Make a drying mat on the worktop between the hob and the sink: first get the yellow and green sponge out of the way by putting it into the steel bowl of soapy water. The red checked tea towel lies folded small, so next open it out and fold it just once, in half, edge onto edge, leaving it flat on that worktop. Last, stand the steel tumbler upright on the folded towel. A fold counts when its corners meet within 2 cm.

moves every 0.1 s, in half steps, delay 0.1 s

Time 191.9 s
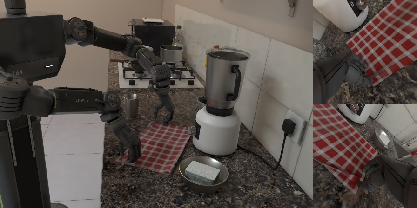C523 R483634451487599505594514470026t513520604i518559605m503559605r489558602l477561592e410566408 L510634523458590510414458528026t513480604i518442605m503441605r490441603l477439592e470570590

hold
hold
hold
hold
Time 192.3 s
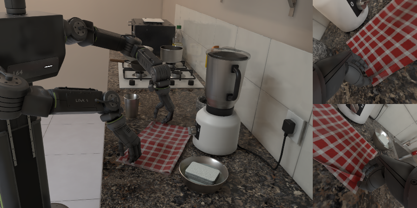C523 R483634451487599505594514470026t513520604i518559605m503559605r489558602l477561592e410566408 L510634523458590510414458528026t513480604i518442605m503441605r490441603l477439592e470570590

hold
hold
hold
hold
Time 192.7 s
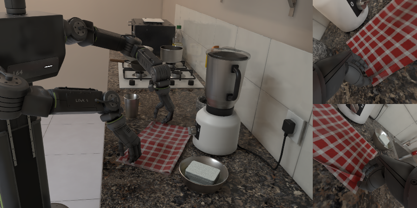C523 R483634451487599505594514470026t513520604i518559605m503559605r489558602l477561592e410566408 L510634523458590510414458528026t513480604i518442605m503441605r490441603l477439592e470570590

hold
hold
hold
hold
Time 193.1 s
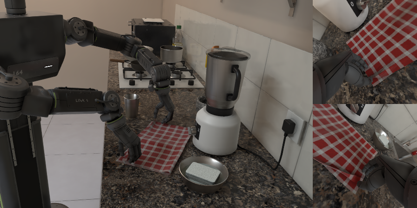C523 R483634451487599505594514470026t513520604i518559605m503559605r489558602l477561592e410566408 L510634523458590510414458528026t513480604i518442605m503441605r490441603l477439592e470570590

hold
hold
hold
hold
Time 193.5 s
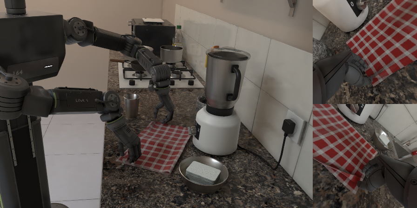C523 R483634451487599505594514470026t513520604i518559605m503559605r489558602l477561592e410566408 L510634523458590510414458528026t513480604i518442605m503441605r490441603l477439592e470570590

hold
hold
R488504500500506500500 L488482500501506492500t500499500m500501500r500503500l500502500
R479506503500512500500 L479468503500510486500t500496500i500504500m500504500r500506500l500505500
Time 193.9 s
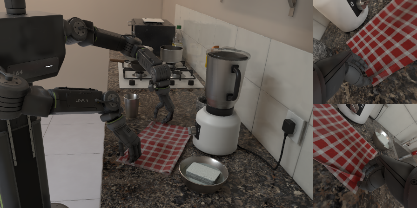C523 R483634451487599505594514470026t513520604i518559605m503559605r489558602l477561592e410566408 L510634523458590510414458528026t513480604i518442605m503441605r490441603l477439592e470570590

R473506505 L462466509500510484500
R471502508e497500496 L448474515500508486500t500496500i500504500m500504500l500504500
R468502510e495498493 L439488520t500497500i500503500m500503500
R468500512 L441502520t500493498i500503499
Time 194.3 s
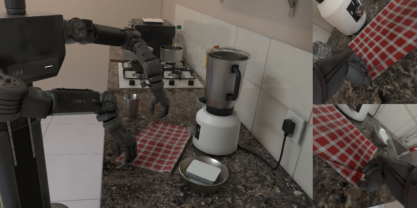C523 R479635452487599505592514465026t513520604i518559605m503559605r489558602l477561592e409567408 L505629525467594512412465533017t513475604i518446605m503446605r490447603l477445592e469562594

R470498510 L457518517500502500500t499500500i500501500
R473496508 L475530509t500495499i500502500m500501500
R475498509 L490526503t501486495i500507498m500504498
R477502507 L500516498t500500501i500499500m500501500
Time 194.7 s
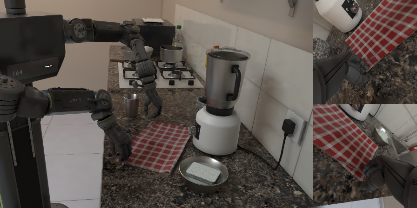C523 R475635453487599505592514465026t513520604i518559605m503559605r489558602l477561592e408567406 L498633527468594512412466534010t513470603i518449605m503448605r490447603l477446592e467556597

R481506508 L511506495t501496499i500502500m500502500
R483508504 L517500492t499509503i500496502m500498501
R488508502 L521500491i500498501
R492508501 L521500491
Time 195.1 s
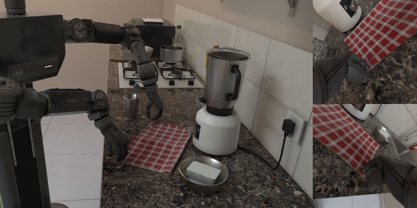C523 R472636455487599505592514465026t513520604i518559605m503559605r489558602l477561592e407568405 L500634526468594512412466534005t513467603i518450605m503449605r490447603l477446592e468559596

L513504494
L503508496
L492510501
L485510504
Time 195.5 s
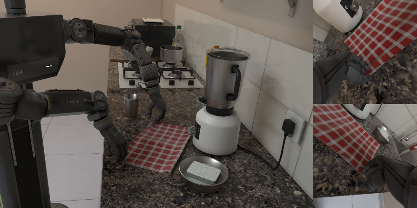C523 R472637455487599505592514465026t513520604i517558605m503559605r489558602l477561592e407568405 L503635525468594512412466534013t512473604i518448605m503448605r490447603l477446592e468562595

L485508504
L487506504
hold
R498500500 L494498501
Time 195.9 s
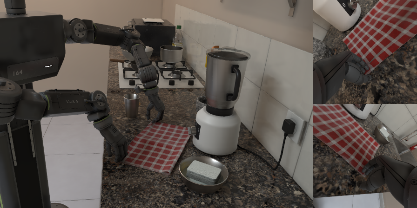C523 R472637455487599505593514465026t513520604i517558605m503559605r489558602l477561592e407568405 L501637526468594512412466534013t512473604i518448605m503448605r490447603l477446592e468562595

R498488500 L496486499
R502474498 L498472500
R521456491 L506452497
R541446483e516464504 L511440495
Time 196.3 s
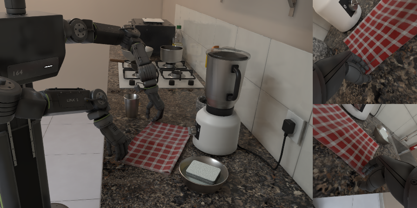C523 R472635455487599505592514465026t513520604i517559605m503559605r489558602l477561592e407568405 L501634526468594512412466534013t512473604i518448605m503448605r490447603l477446592e468561596

R539456483 L509450495
hold
L500488498
hold
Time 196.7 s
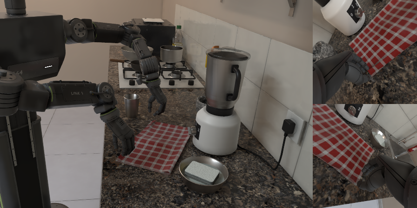C523 R478629452486599505592515465026t513520604i517559605m503559605r489558602l477561592e409563406 L503627525468594512412466534013t512473604i518448605m503448605r490447603l477446592e468557596

hold
hold
hold
hold
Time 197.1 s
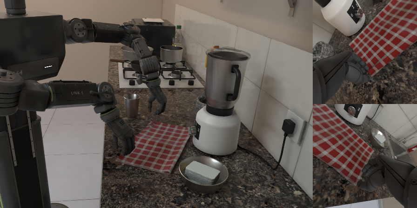C523 R478628452487599505592514465026t513520604i517559605m503559605r489558602l477561592e409563406 L503627525468594512412466534013t512473604i518448605m503448605r490447603l477446592e468557596

hold
hold
hold
hold
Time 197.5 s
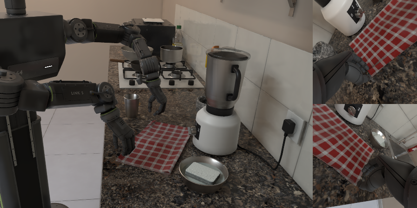C523 R478628452487599505592514465026t513520604i517559605m503559605r489558602l477561592e409563406 L503627525468594512412466534013t512473604i518448605m503448605r490447603l477446592e468557596

hold
hold
hold
hold
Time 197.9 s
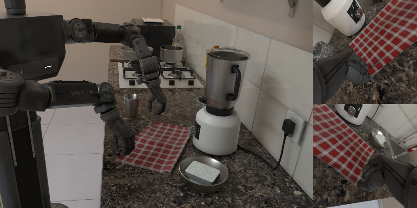C523 R478628452487599505592514465026t513520604i517559605m503559605r489558602l477561592e409563406 L503627525468594512412466534013t512473604i518448605m503448605r490447603l477446592e468557596

hold
hold
hold
hold
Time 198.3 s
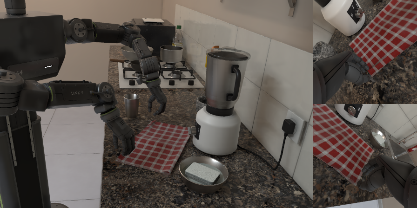C523 R478628452487599505592514465026t513520604i517559605m503559605r489558602l477561592e409563406 L503627525468594512412466534013t512473604i518448605m503448605r490447603l477446592e468557596

hold
hold
hold
hold
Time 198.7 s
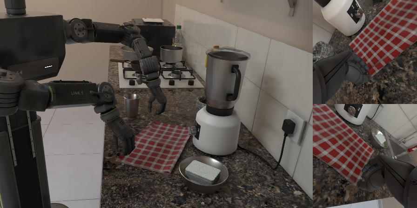C523 R478628452487599505592514465026t513520604i517559605m503559605r489558602l477561592e409563406 L503627525468594512412466534013t512473604i518448605m503448605r490447603l477446592e468557596

hold
hold
hold
hold
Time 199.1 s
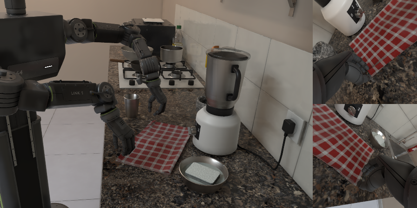C523 R478628452487599505592514465026t513520604i517559605m503559605r489558602l477561592e409563406 L503627525468594512412466534013t512473604i518448605m503448605r490447603l477446592e468557596

hold
hold
hold
hold
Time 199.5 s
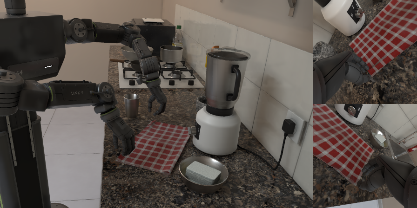C523 R478628452487599505592514465026t513520604i517559605m503559605r489558602l477561592e409563406 L503627525468594512412466534013t512473604i518448605m503448605r490447603l477446592e468557596

hold
hold
hold
hold
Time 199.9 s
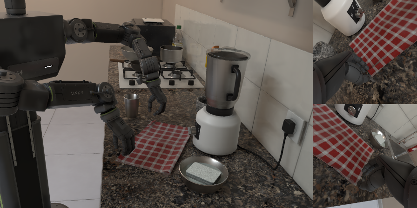C523 R478628452487599505592514465026t513520604i517559605m503559605r489558602l477561592e409563406 L503627525468594512412466534013t512473604i518448605m503448605r490447603l477446592e468557596

hold
hold
hold
hold
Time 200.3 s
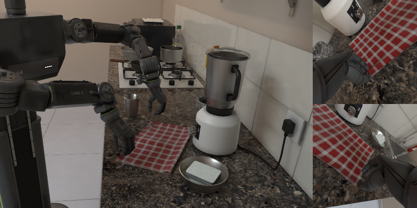C523 R478628452487599505592514465026t513520604i517559605m503559605r489558602l477561592e409563406 L503627525468594512412466534013t512473604i518448605m503448605r490447603l477446592e468557596

hold
hold
hold
hold
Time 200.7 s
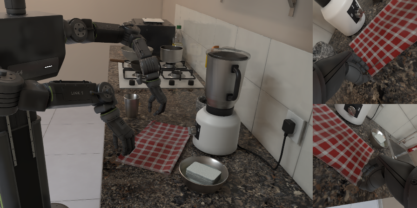C523 R478628452487599505592514465026t513520604i517559605m503559605r489558602l477561592e409563406 L503627525468594512412466534013t512473604i518448605m503448605r490447603l477446592e468557596

hold
hold
hold
hold
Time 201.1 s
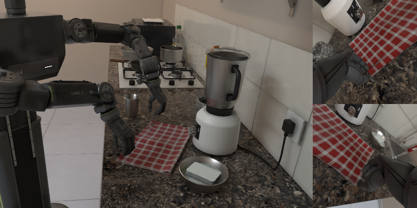C523 R478628452487599505592514465026t513520604i517559605m503559605r489558602l477561592e409563406 L503627525468594512412466534013t512473604i518448605m503448605r490447603l477446592e468557596

hold
hold
hold
hold
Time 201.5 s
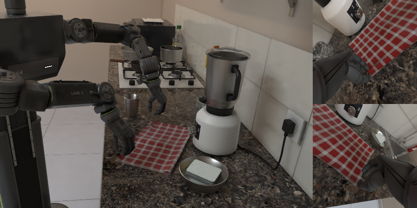C523 R478628452487599505592514465026t513520604i517559605m503559605r489558602l477561592e409563406 L503627525468594512412466534013t512473604i518448605m503448605r490447603l477446592e468557596

hold
hold
hold
hold
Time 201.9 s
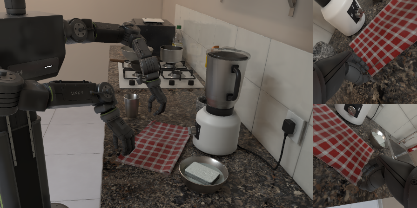C523 R478628452487599505592514465026t513520604i517559605m503559605r489558602l477561592e409563406 L503627525468594512412466534013t512473604i518448605m503448605r490447603l477446592e468557596

hold
hold
hold
hold
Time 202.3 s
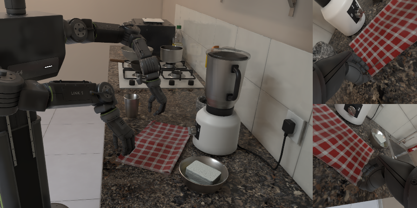C523 R478628452487599505592514465026t513520604i517559605m503559605r489558602l477561592e409563406 L503627525468594512412466534013t512473604i518448605m503448605r490447603l477446592e468557596

hold
hold
hold
hold
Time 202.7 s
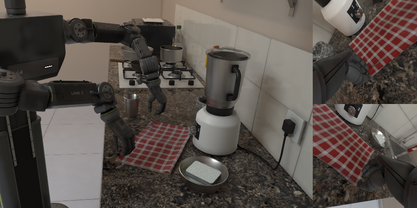C523 R478628452487599505592514465026t513520604i517559605m503559605r489558602l477561592e409563406 L503627525468594512412466534013t512473604i518448605m503448605r490447603l477446592e468557596

hold
hold
hold
hold
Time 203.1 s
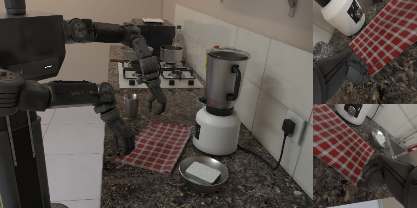C523 R478628452487599505592514465026t513520604i517559605m503559605r489558602l477561592e409563406 L503627525468594512412466534013t512473604i518448605m503448605r490447603l477446592e468557596

hold
hold
hold
hold
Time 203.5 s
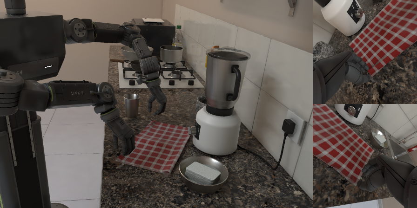C523 R478628452487599505592514465026t513520604i517559605m503559605r489558602l477561592e409563406 L503627525468594512412466534013t512473604i518448605m503448605r490447603l477446592e468557596

hold
hold
hold
hold
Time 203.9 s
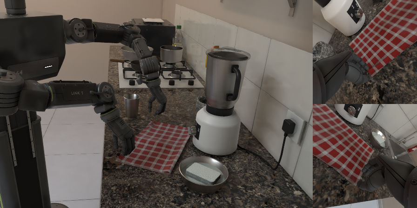C523 R478628452487599505592514465026t513520604i517559605m503559605r489558602l477561592e409563406 L503627525468594512412466534013t512473604i518448605m503448605r490447603l477446592e468557596

hold
hold
hold
hold
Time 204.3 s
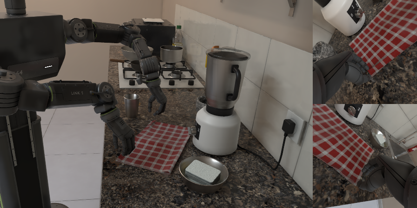C523 R478628452487599505592514465026t513520604i517559605m503559605r489558602l477561592e409563406 L503627525468594512412466534013t512473604i518448605m503448605r490447603l477446592e468557596

hold
hold
hold
hold
